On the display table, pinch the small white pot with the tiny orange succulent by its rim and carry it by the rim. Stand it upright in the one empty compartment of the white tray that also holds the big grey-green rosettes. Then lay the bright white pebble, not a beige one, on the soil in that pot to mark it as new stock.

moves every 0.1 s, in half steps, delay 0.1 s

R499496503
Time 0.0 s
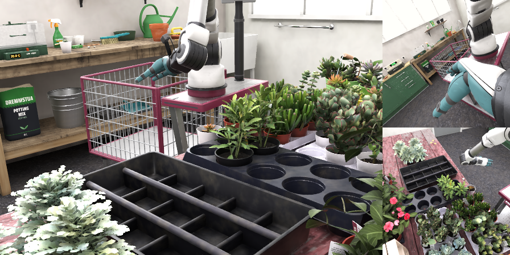C518 R461562585414547521522497597096t515488623i521606624m504606625r487607622e514471609

hold
Ri501500500r500489501
Ri502500500m501500500r500458494
Rm502500500r502436467
Rm502500500r503448447
Ri501500500r502476456
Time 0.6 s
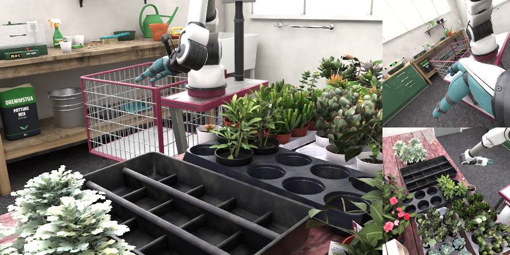C518 R461562585414547521522497597096t515488623i523605624m505606625r488564615e514471609

Rr501496478
Rr500499493
Rt500501500i500499500m500499500r500500495
R502498503498502501500t500512501i500485501m500488500
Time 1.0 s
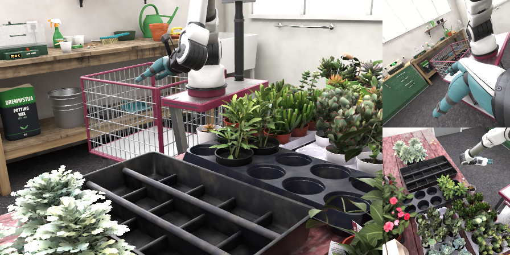C518 R461562585414547521522497597096t515488623i524605624m506606625r490540570e514471609

R502498503497504502500i500485501
R503498501494508501500t500514501i500487500m500488500
R506496499490514503500t500512500i500489500m500488500
R509496500487520505500t500513500i500488500m500488500
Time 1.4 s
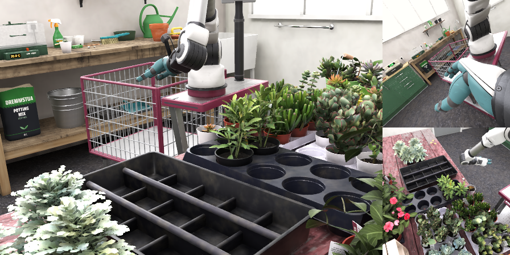C518 R461562585415547523526499597077t515500624i524590625m506595625r490540566e514471609

R512498500482524505500t500513500i500488500m500488500
R512498500479526507500t500512500i500488500m500488500
R512498498480528509500t500510500i500488500m500488500
R512498498480530509500t500509500i500488500m500488500
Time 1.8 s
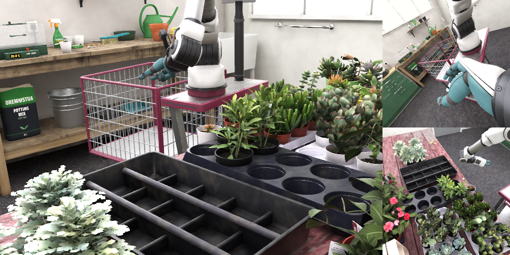C518 R464562585417547531541512590048t515515624i524576625m506580625r490540566e513472608

R512498498480532509500t500509500i500488500m500488500
R511496499480532509500t500510500i500494500m500488500
R511498499480530509500t500510500i500494500m500494500
R511498499481530511500i500496500m500494500
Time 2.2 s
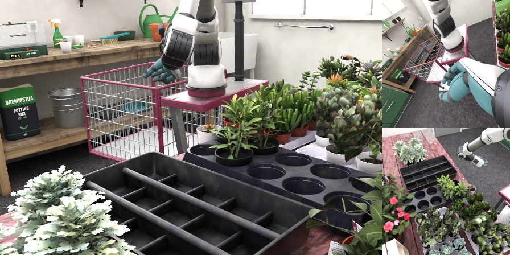C518 R467562584423547543559528575022t515526625i524562626m506565626r490540566e512472608

R512498500481532511500
R511498499483532510500m500498499
R511498499484532512500t500506498i499497499m500496498r500500498
R511498499484530512500t500502500i500500499m500499500r500500499
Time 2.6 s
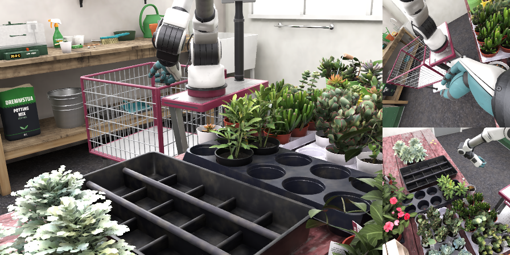C518 R470562583431548554572543554011t515533625i524558626m506559625r490540566e511471609

R511498499484530512500i500501500
R512498500485532511500r500500501
R511498499486532512500
R511498499486532512500
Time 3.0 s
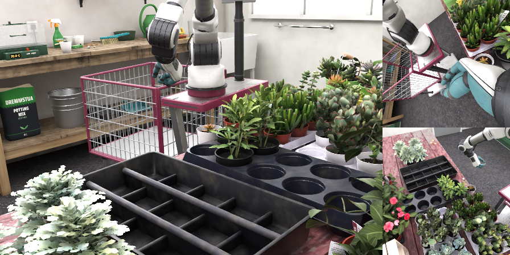C518 R473563583440549564578555531008t515535624i523559625m506558625r490540565e511470611

R509498500486532512500
R509500500486534512500
R509500500489534513500
R509500500489534513500
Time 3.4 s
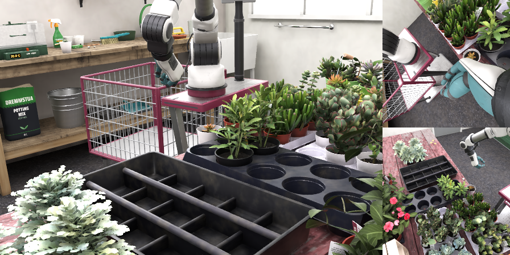C518 R475563582453550572577564506009t515535625i523559625m506558625r490540566e511468613

R510500501489532513500
R510498501491532512500
R509498500491534512500
R509500500492534514500
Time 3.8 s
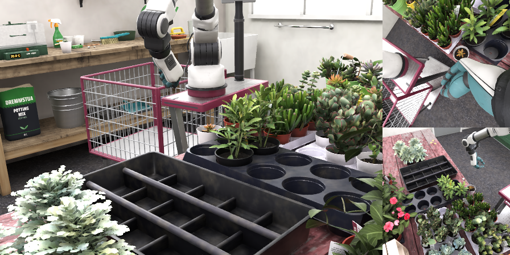C518 R478564582467552579568571482009t515535625i523559625m506558625r490540566e511467615

R508500502493534513500
R509500500493532513500
R507500501493534513500
R507500501495534512500
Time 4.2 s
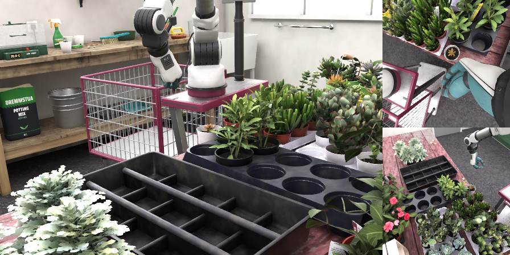C518 R481565581482554583554576463009t515535625i523559625m506558625r490540566e512465617

R507500501495534512500
R510502501495534512500
R510502501497534511500
R508500502498534513500
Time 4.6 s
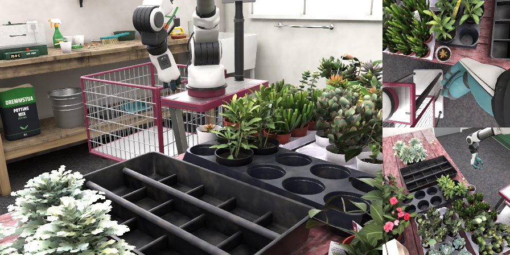C518 R483566581499556583535578448009t515535625i523559625m506558625r490540566e513464620

R507500501498532513500
R508502502497532511500
R508502502499534510500
R508502502499534510500
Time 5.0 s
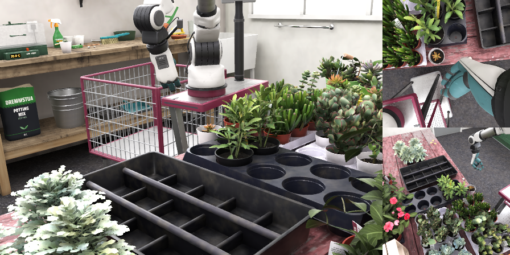C518 R486567581515557581514580441009t515535625i523559625m506558625r490540566e515462622

R508502502499532510500e515498506
R508502502499534510500
R511502503499534510500
R509502504501534511500
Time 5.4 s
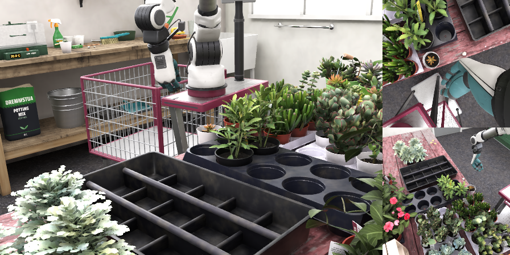C518 R488568580531560574492579440009t515535625i523559625m506558625r490540566e517461624

R508504502501534511500
R508504502500532509500
R509504504500532509500
R509504504500532509500
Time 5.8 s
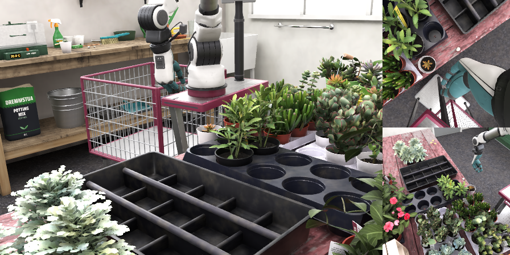C518 R491569580544562565471578445009t515535625i523559625m506558625r490540566e519460626

R509504504500532509500
R509504504500532509500
R509504504500532509500
R509504504500532509500
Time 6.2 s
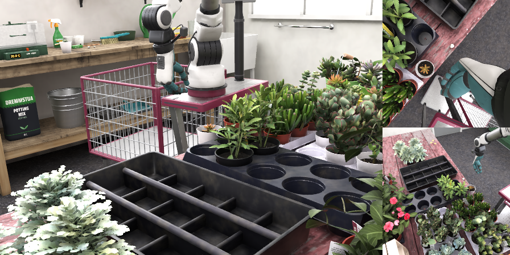C518 R493571580554565554454576455009t515535625i523559625m506558625r490540566e522459629

R509506504500532509500
R511506503500532509500
R509506504500530509500
R509506504500530509500
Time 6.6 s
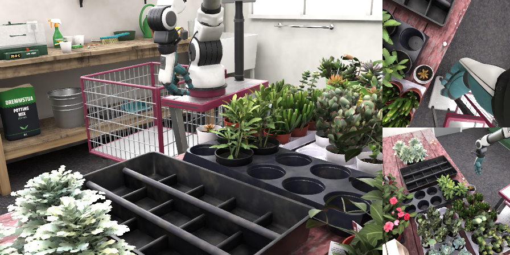C518 R496573579561568540439573469009t515535625i523559625m506558625r490540566e525458631

R509508504500530509500
R510508506500530509500
R511508503500530509500
R512508505500530509500
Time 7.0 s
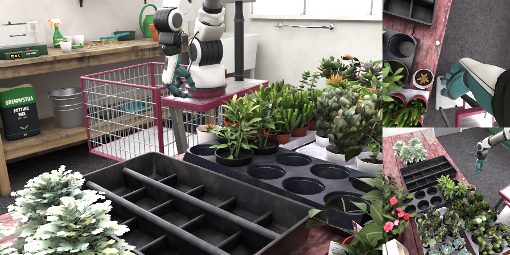C518 R498575579564572526429568484009t515535625i523559625m506558625r490540566e528458633

R511508503499530510500
R509510504500530512500e533506502
R512510505501528511500
R512512505500528512500
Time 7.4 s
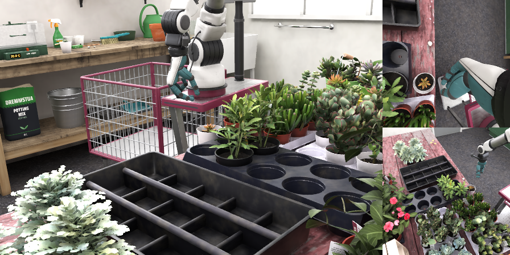C518 R500578579563577511422563501009t515535625i523559625m506558625r490540566e533458634

R512512505500530512500
R511512503500530512500
R511514503500528512500
R512514505500528512500
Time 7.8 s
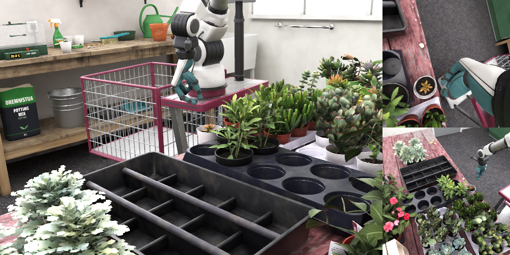C518 R502582579557582497419556519009t515535625i523559625m506558625r490540566e541460635

R511516503498528513500
R511518503498526513500
R511520503499528514500
R511518503499526514500
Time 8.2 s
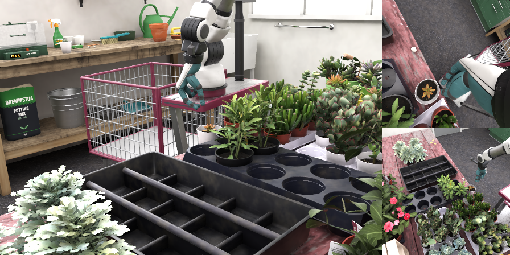C518 R504586579547587486420549535009t515535625i523559625m506558625r490540566e550464633

R509518504499522514500
R506514503500518512500
R506512503500512509500
R504506503501506506500
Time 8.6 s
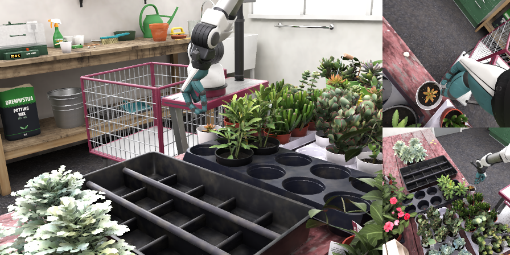C518 R506591578535591478423541549009t515535625i523559625m506558625r490540566e561470632

R501500502500502504500
R501498502
hold
hold
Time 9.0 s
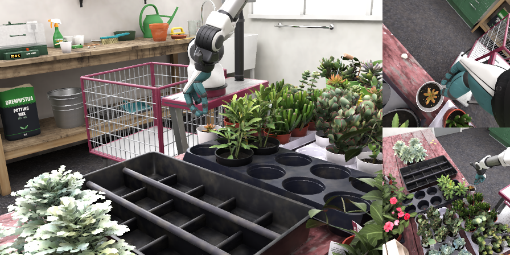C518 R506592578531593477423538551009t515535625i523559625m506558625r490540566e565472631

hold
hold
hold
R498494505
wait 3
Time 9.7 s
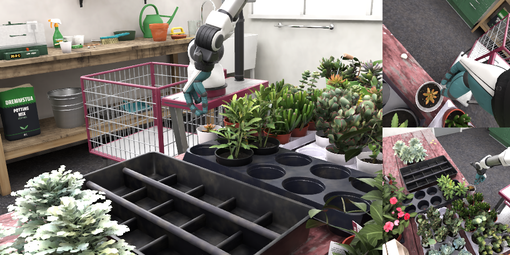C518 R506592579531592477423538551009t515535625i523559625m506558625r490540566e565472632

R496502500500504500500
R492508498
R489518497500506500500
R487526498499506498500
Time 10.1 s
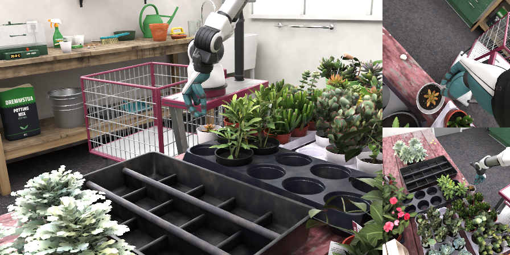C518 R505593578530592477424538553009t515535625i523559625m506558625r490540566e565473630

R490532499499506498500
R493536499500504500500
R497532499
R498526501
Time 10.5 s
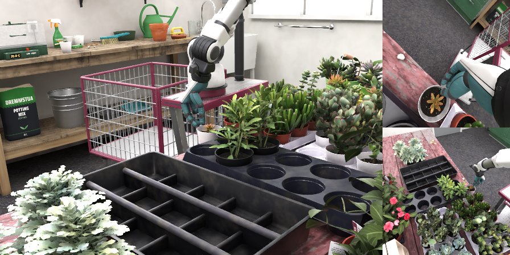C518 R503601577530592476426538556009t515535625i523559625m506558625r490540566e563477623

R501516502
R501510502
hold
hold
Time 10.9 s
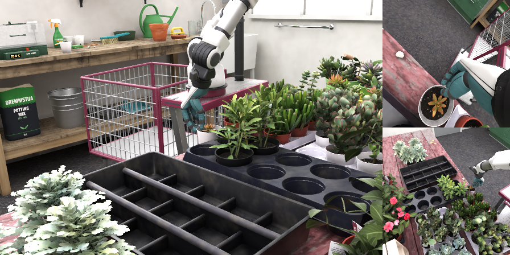C518 R503605577530592476426538556009t515535625i523559625m506558625r490540566e563479619

hold
Rt500506500i500495500m500495500
R501498502
Rt500506500i500494500m500495500
Rt500502499m500499499
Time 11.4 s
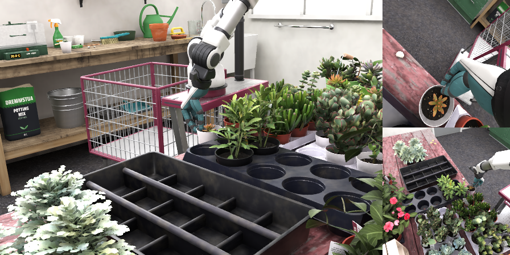C518 R503605577530592476426538556001t515538625i524555626m506554626r490540566e563479619

R501496502t501510496i499496498m500496497r500500499
Rt502519492i498493496m500492495r500500497
Rt503524489i497490495m499489494
Rr500500497
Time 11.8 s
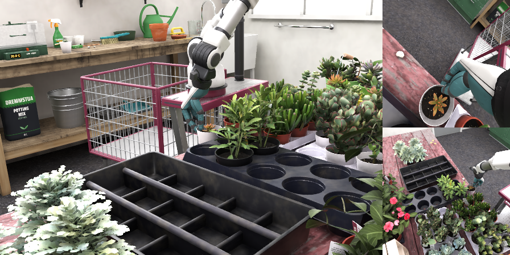C518 R504605577530592476426538556000t515541624i523553625m507554625r490540564e563479619

Rt502522491r500500497
Rt502521491
Rr500500497
R499492503r500501497
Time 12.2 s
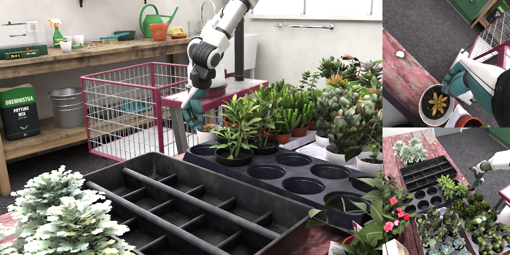C518 R504605577530592476426538556000t515541624i522554625m505553624r490540561e563479619

R499484503
R497470504500498500500i499489495r500501497
R495452503500496500500
R494438501499488498500
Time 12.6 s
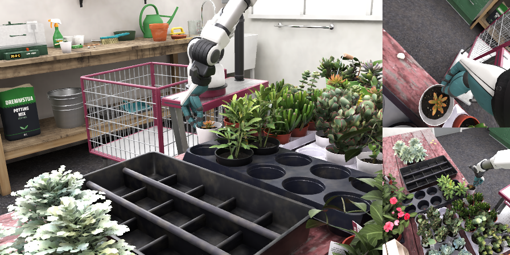C518 R503601577530593477426538555000t515541624i523553625m505553624r490541557e564478621

R492432498497480499500i498490496r500501499
R489424497500474500500
R488418495500468500500
R487412493500464500500
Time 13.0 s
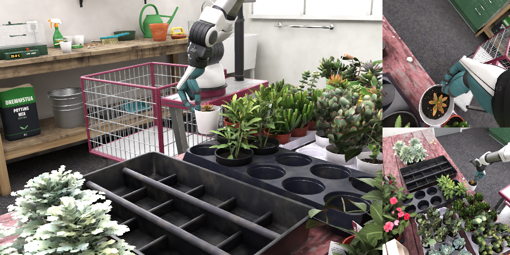C518 R501586576533592481418538542000t515541624i524553625m505553624r490542556e560470631

R486410492500462500500
R489408492499462498500
R491410492499462498500
R492412491500462500500
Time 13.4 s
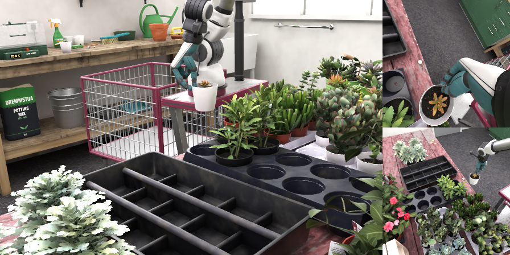C518 R499567574538592491409539517000t515541624i524553625m505553624r490542556e552460644

R496414489500462500500
R502420487499462498500
R511426482499462498500
R519436478498462501500
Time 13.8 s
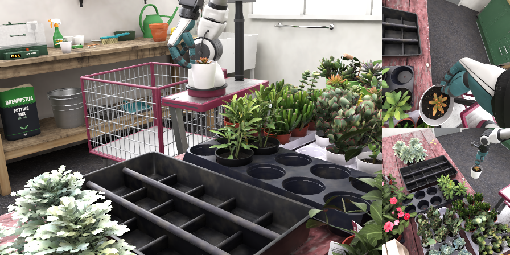C518 R499550571538592503408539491000t515541624i524553625m505553624r490542556e541454655

R529442474498462501500
R539452471499462498500
R548460464501462497500
R559470458500462500500
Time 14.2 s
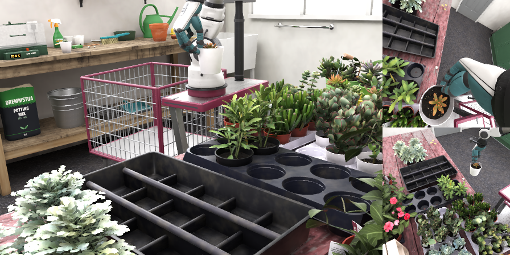C518 R506538565536592513415538464000t515541624i524553625m505553624r490542556e534451660

R568478457500462500500
R577486454499462498500
R583492448499462498500
R586496449499464498500
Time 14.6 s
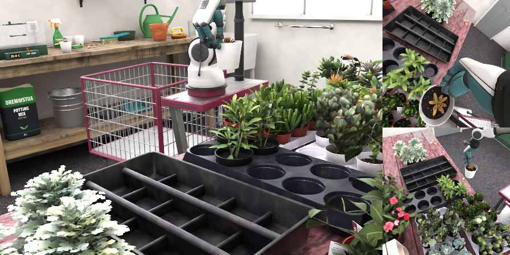C518 R521535555530592523428538442000t515541624i524553625m505553624r490542556e537453655

R592498448499462498500
R594500447499462498500
R592500448499462498500
R593500450499462498500e541530454
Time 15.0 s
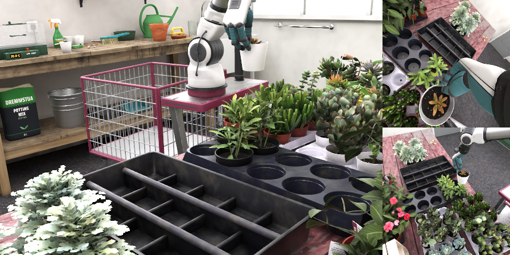C518 R541536543523592531448538424000t515541624i524553625m505553624r490542556e546457646

R593500452499464498500
R587500455499466498500
R580498459499468498500t501521490i496489495m500490495r500501500
R566498470500474500500
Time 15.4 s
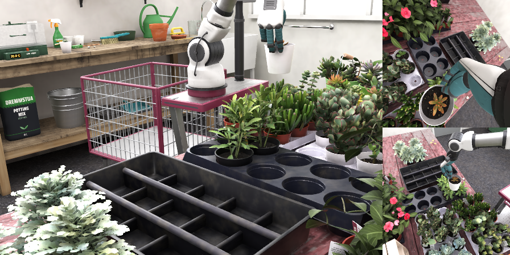C518 R561537533514592536471538413000t515541624i524553625m505553624r490542556e554464636

R547496478500482500500
R529496486499488498500
R514496497
R505494502
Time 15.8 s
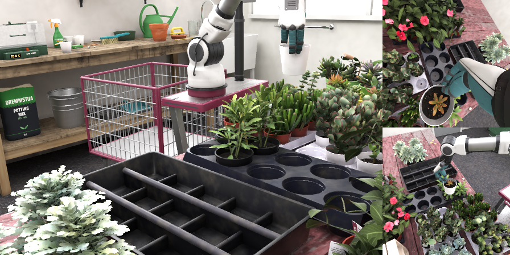C518 R570537528509592537482538409000t515541624i522553625m505553624r490543556e557469630

hold
R499496503
hold
hold
R504498500
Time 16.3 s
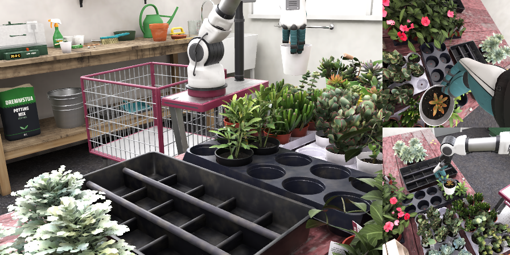C518 R570537528509592537482538409000t515541624i522553625m505553624r490543556e557469630

R512504493
R523516485
R534530479
R539548476
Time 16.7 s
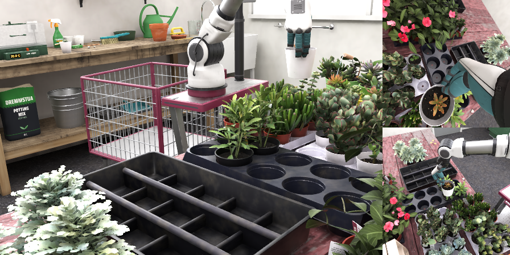C518 R574540525509592537482538409000t515541624i522553625m505553624r490543556e559471627

R539568476
R529584482
R519592489
R509598495e527538478
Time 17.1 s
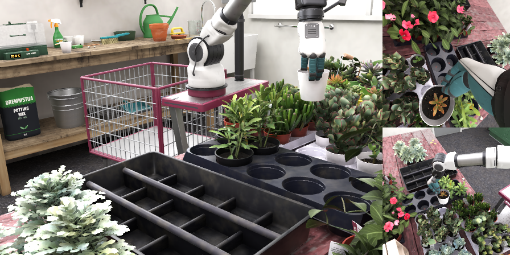C518 R581557520509592537482539410000t515541624i522553625m505553624r490543556e564479621

R504598500500498500500
R503590501
R501582502
R499562503
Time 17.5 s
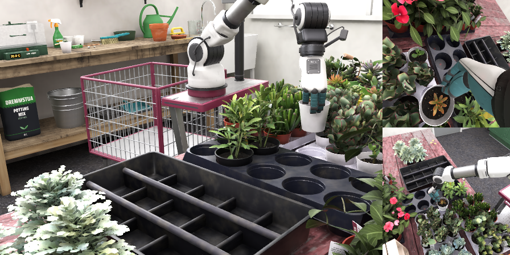C518 R583578519509592538483539409000t515541624i522553625m505553624r490543556e569486616

R501544502
R501524502
R499510503t501521491i499489495
R499500503
